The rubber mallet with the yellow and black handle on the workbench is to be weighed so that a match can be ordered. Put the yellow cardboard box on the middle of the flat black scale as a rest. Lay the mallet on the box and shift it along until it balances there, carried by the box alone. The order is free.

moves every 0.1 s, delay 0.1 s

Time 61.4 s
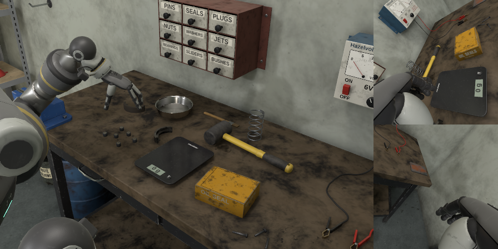C531 R492618317500600500600500505081t513490603i518589604m503590605r489590602l476588586e431614258 L453631500500600500400500494080t513510603i518411604m503410605r489410602l476412586e373640511

hold
Lt500501500i500498500
Lt500507497i500492496m500495498r500498499
Lt500514493i500488493m500490494r500492496l499496497
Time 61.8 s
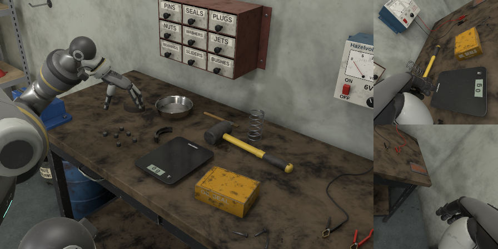C531 R492618317500600500600500505081t513490603i518589604m503590605r489590602l476588586e431614258 L453631500500600500400500494080t513511603i518410604m503410605r489410602l476412586e373640511

Lt499517489i500483489m500483488r500486492l499491493
Lt500514489i500485489m500487491r500485490l498485486
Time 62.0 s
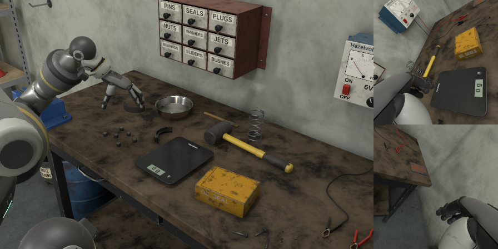C531 R492618317500600500600500505081t513490603i518589604m503590605r489590602l476588586e431614258 L453631500500600500400500494080t513520599i518404601m503403601r489405600l476411585e373640511

Lt500507493i500489491m500491493r500491493l499487488
Lt500503496i500493493m500494496r500494495
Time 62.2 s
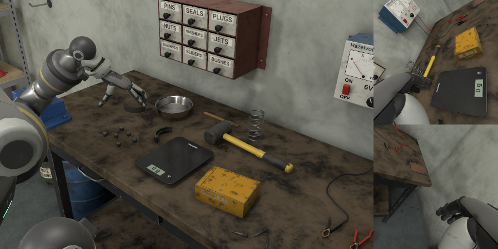C531 R492618317500600500600500505081t513490603i518589604m503590605r489590602l476588586e431614258 L453631500500600500400500494080t512529592i517395596m503394594r489395593l476402578e373640511

Lt500501498i500498497r500495496
Li500497495l499497496
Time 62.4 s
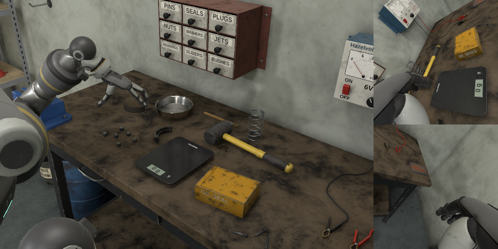C531 R492618317500600500600500505081t513490603i518589604m503590605r489590602l476588586e431614258 L453631500500600500400500494080t512531590i517393594m503390592r489392590l475397573e373640511

Li500499497m500500499r500498498
Li500497496
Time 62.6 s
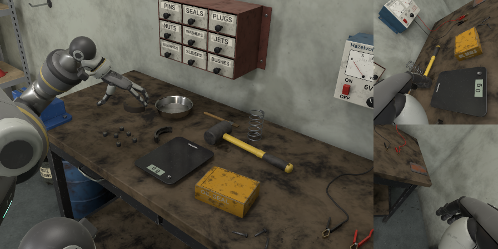C531 R492618317500600500600500505081t513490603i518589604m503590605r489590602l476588586e431614258 L453631500500600500400500494080t513531589i517392593m503389591r489389588l475397572e373640511

L501500500i500498498
L509502495500499500500
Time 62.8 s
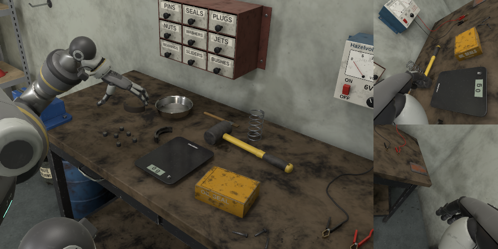C531 R492618317500600500600500505081t513490603i518589604m503590605r489590602l476588586e431614259 L453631500500600500400500494080t513531589i517390591m503390591r489389588l475396572e373640511

L520505488500498500500
L531509482500493500500
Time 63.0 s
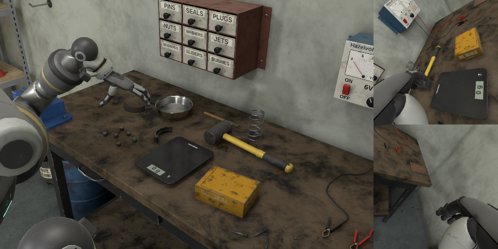C531 R492618317500600500600500505081t513490603i518589604m503590605r489590602l476588586e430614258 L456632498500600500400500493080t513531589i517390590m503390591r489389588l475396572e374640511

L539510478500488500500
L543511476500485500500
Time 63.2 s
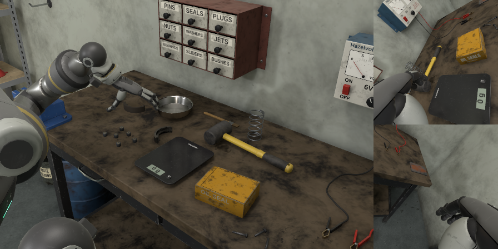C531 R492618317500600500600500505081t513490603i518589604m503590605r489590602l476588586e430614258 L463634494500600500401500487080t513531589i517390590m503390591r489389588l475396572e377636513

L543511475500483500500
L543511475500482499500
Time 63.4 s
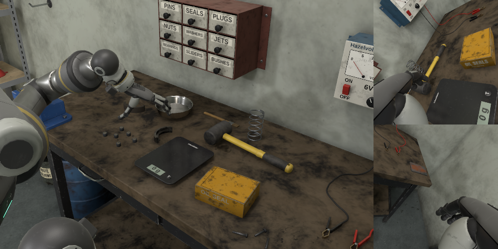C531 R492618317500600500600500505081t513490603i518589604m503590605r489590602l476588586e430614258 L473636489499600500403499475080t513531589i517390590m503390591r489389588l475396572e384628516

L543511476500481499500
L543511476500481500500
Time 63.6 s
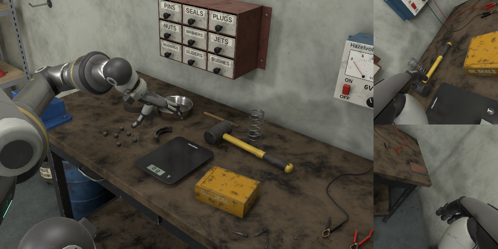C531 R492618317500600500600500505081t513490603i518589604m503590605r489590602l476588586e430614258 L482639483500600500408500462080t513531589i517390590m503390591r489389588l475396572e394618517

L543511475500482500500e559460488
L543511475500482499500
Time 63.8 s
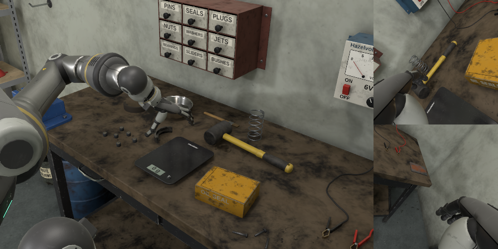C531 R492618317500600500600500505081t513490603i518589604m503590605r489590602l476588586e430614258 L491641477499600500414499449080t513531589i517390590m503390591r489389588l475396572e406608516

L543512476500482499500
L543510476500482499500
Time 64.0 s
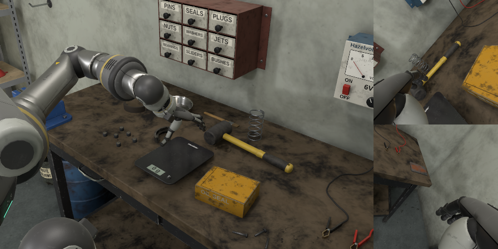C531 R492618317500600500600500505081t513490603i518589604m503590605r489590602l476588586e431614259 L501644472499600500422500438080t513531589i517390590m503390591r489389588l475396572e419600512

L543511475500482499500
L543511475500483499500e554492463
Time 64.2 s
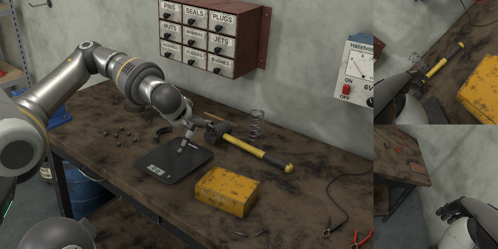C531 R492618317500600500600500505081t513490603i518589604m503590605r489590602l476588586e431614259 L510646466500600500431500428080t513531589i517390590m503390591r489389588l475396572e432595505

L542511476500485500500
L536509480500490500500
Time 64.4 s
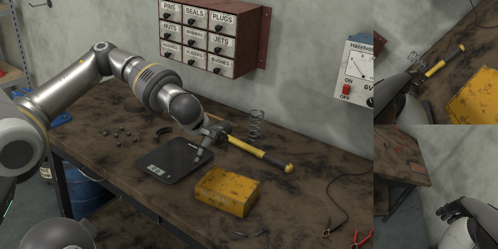C531 R492618317500600500600500505081t513490603i518589604m503590605r489590602l476588586e430614258 L520649461500600500441500420080t513531589i517390590m503390591r489389588l475396572e444592497

L529506484500495499500
L517504491
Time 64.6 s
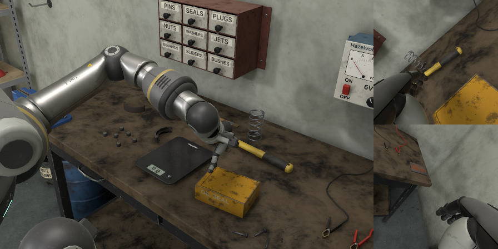C531 R492618317500600500600500505081t513490603i518589604m503590605r489590602l476588586e430614259 L527651456499600500446500416080t513531589i517390590m503390591r489389588l475396572e453592489

hold
L500500500
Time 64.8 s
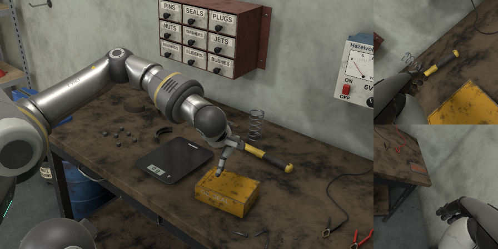C531 R492618317500600500600500505081t513490603i518589604m503590605r489590602l476588586e430614259 L530651454500600500447500416080t513531589i517390590m503390591r489389588l475396572e456593485

hold
hold
L500509500
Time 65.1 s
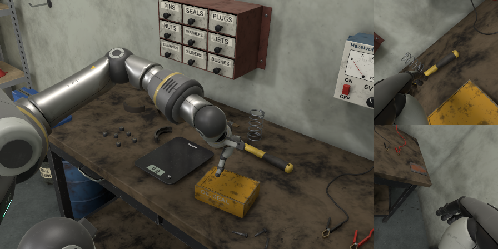C531 R492618317500600500600500505081t513490603i518589604m503590605r489590602l476588586e430614258 L530651454500600500446500416080t513531589i517390590m503390591r489389588l475396572e457593485

L500521501
L500529501
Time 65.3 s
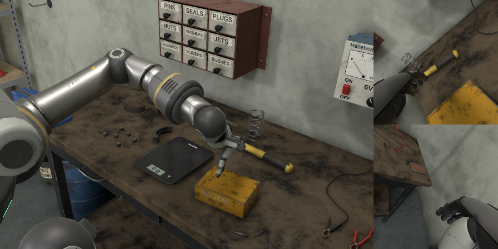C531 R492618317500600500600500505081t513490603i518589604m503590605r489590602l476588586e430614258 L530653454500600500446500416080t513531589i517390590m503390591r489389588l475396572e457593485

L500530500
L499527500e505515500
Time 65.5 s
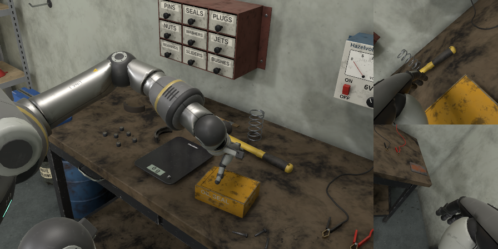C531 R492618317500600500600500505081t513490603i518589604m503590605r489590602l476588586e430614258 L530659455500600500446500416080t513531589i517390590m503390591r489389588l475396572e458596485

L499523500
L500518500
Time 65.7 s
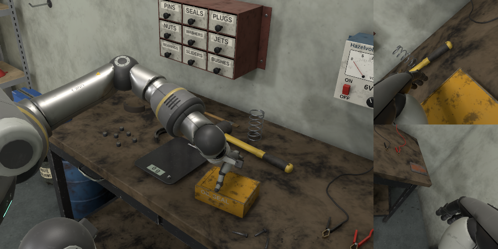C531 R492618317500600500600500505081t513490603i518589604m503590605r489590602l476588586e430614258 L530665455500600500446500416080t513531589i517390590m503390591r489389588l475396572e459599485

L500513500
L500507500
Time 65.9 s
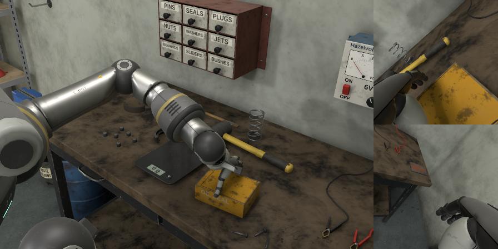C531 R492618317500600500600500505081t513490603i518589604m503590605r489590602l476588586e430614258 L530669455500600500446500416080t513531589i517390590m503390591r489389588l475396572e459601485

hold
hold
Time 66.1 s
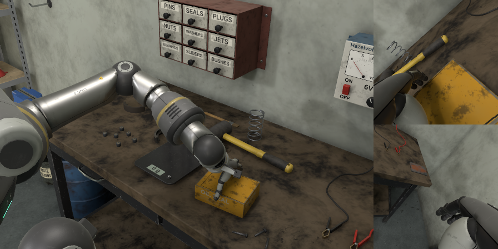C531 R492618317500600500600500505081t513490603i518589604m503590605r489590602l476588586e430614258 L530671455500600500446500416080t513531589i517390590m503390591r489389588l475396572e460602485

Lt500499501i500503502m500501501r500502501l501502502
Lt500496504i500506505m500504504r500505504l501505505
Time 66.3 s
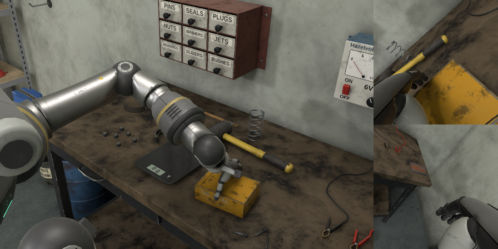C531 R492618317500600500600500505081t513490603i518589604m503590605r489590602l476588586e430614258 L530671455500600500446500416080t513531589i517390590m503390591r489389588l475396572e460602485

Lt500496505i500506505m500504504r500505504l501505505
Lt500496504i500506505m500505504r500505504l500505505
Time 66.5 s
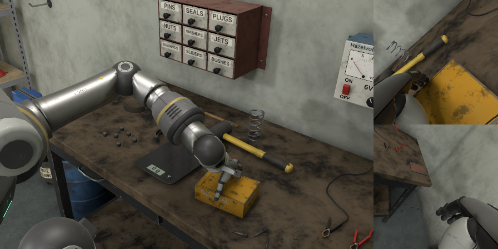C531 R492618317500600500600500505081t513490603i518589604m503590605r489590602l476588586e430614258 L530671455500600500446500416080t512529591i517394593m503392593r489392590l476401577e460602485

Li500507505m500505504r500505504l500505504
Lt500498501i500502501m500505504r500505504l500506504
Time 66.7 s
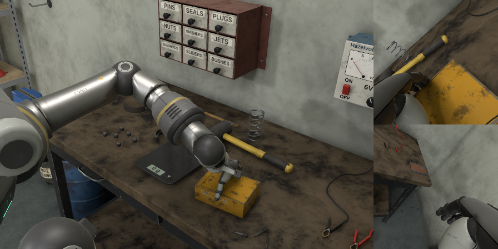C531 R492618317500600500600500505081t513490603i518589604m503590605r489590602l476588586e430614258 L530671455500600500446500416080t513526594i517396596m503395595r489395593l476405580e460602485

Lt500497502m500505504r500505504l500504503
Lt500496502m500506503r500505503l500505503
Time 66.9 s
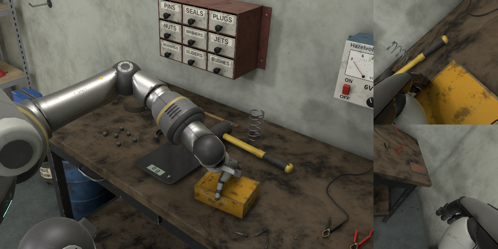C531 R492618317500600500600500505081t513490603i518589604m503590605r489590602l476588586e430614258 L530671455500600500446500416080t513525595i517398596m503398598r489398595l477409583e460602485

Lt500496503m500506504l500504503
Li500505502m500502500r500502501l500497498
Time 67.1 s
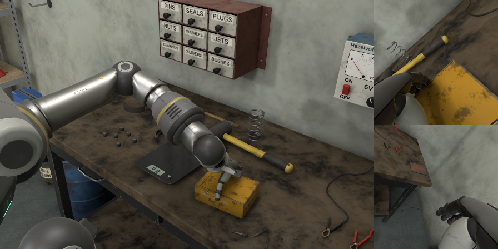C531 R492618317500600500600500505081t513490603i518589604m503590605r489590602l476588586e430614258 L530671455500600500446500416080t513523596i517397596m503400600r489400596l476411585e460602485

Lt500491504i500508504m500504500r500503501l500496497
Lt500483506i500511505m500507501r500504502
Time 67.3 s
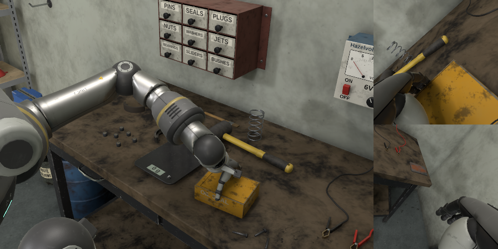C531 R492618317500600500600500505081t513490603i518589604m503590605r489590602l476588586e430614258 L530671455500600500446500416080t513521597i517399597m503400599r489400596l477409584e460602485

hold
Lt500483506i500513506m500509503r500504502l499499499
Lm500509503r500505502l499500500
Li500512505
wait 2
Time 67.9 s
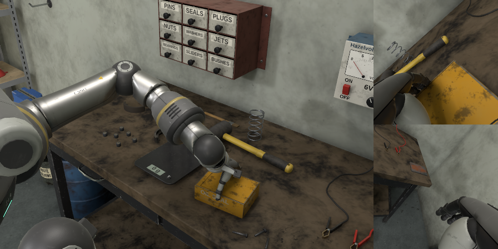C531 R492618317500600500600500505081t513490603i518589604m503590605r489590602l476588586e430614258 L530671455501600500446501416080t513520598i517401598m503402600r489401597l477412585e460601485

L500497499
L500491499
L500483500
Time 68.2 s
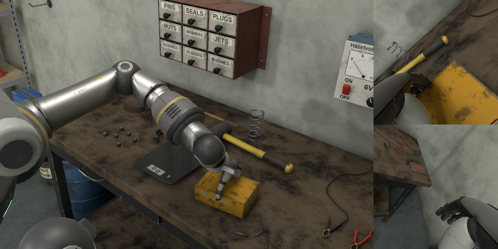C531 R492618317500600500600500505081t513490603i518589604m503590605r489590602l476588586e430614258 L530670455500600500446500416080t514520598i517401598m503402601r489402597l477412585e460601485

L500477500t498483505
L500478500
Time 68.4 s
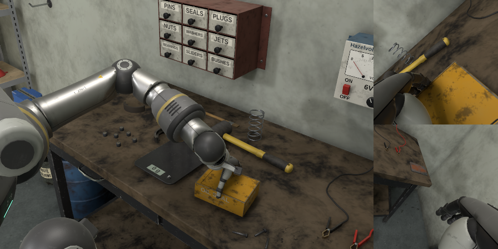C531 R492618317500600500600500505081t513490603i518589604m503590605r489590602l476588586e431614258 L530667455500600500446500416080t514520598i517401598m503402601r489402597l477412585e459600485

L500482500
L500490500t497484505m501508502r501504502
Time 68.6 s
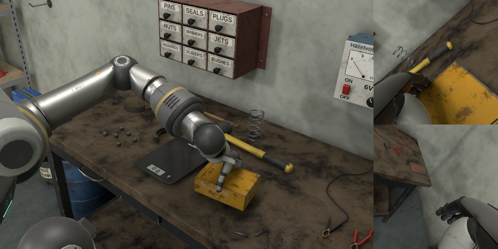C531 R492618317500600500600500505081t513490603i518589604m503590605r489590602l476588586e430614258 L530662454500600500446500416080t514519599i517401598m503402601r489402597l477411585e458597485

L500496500
hold
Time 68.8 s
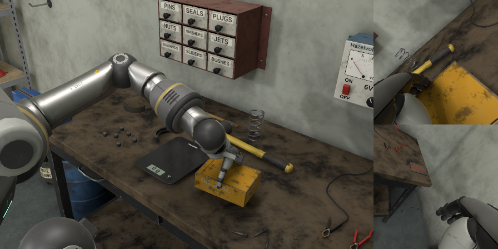C531 R492618317500600500600500505081t513490603i518589604m503590605r489590602l476588586e430614258 L530660454500600500446500416080t514519599i517401598m503402601r489402597l476411585e458596485

Lt497485505r500505502
hold
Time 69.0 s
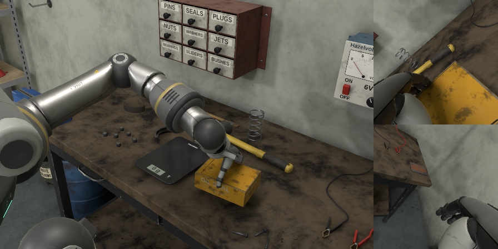C531 R492618317500600500600500505081t513490603i518589604m503590605r489590602l476588586e430614258 L530660455500600500446500416080t513519598i518401598m504402601r490402598l476411585e458596485

L496499505
L491499511
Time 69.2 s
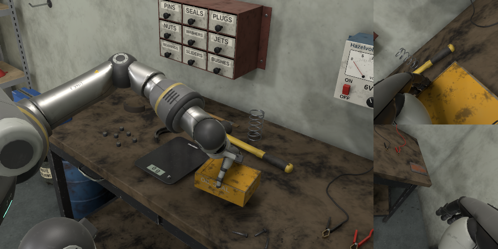C531 R492618317500600500600500505081t513490603i518589604m503590605r489590602l476588586e430614258 L530660455500600500446500416080t512520598i518402599m504402601r490402598l476411585e458596485

L485499518500501500500
L480499523500503500500
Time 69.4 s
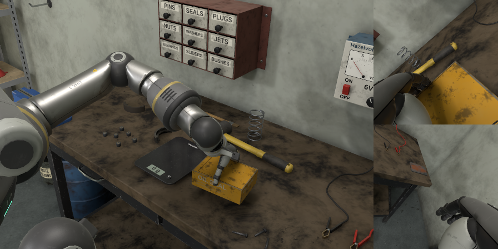C531 R492618317500600500600500505081t513490603i518589604m503590605r489590602l476588586e430614258 L527660458500600500446500416080t512520598i518402599m504402601r490402598l476411585e456596487

L475499529500504499500e469506530
L471500534500505499500
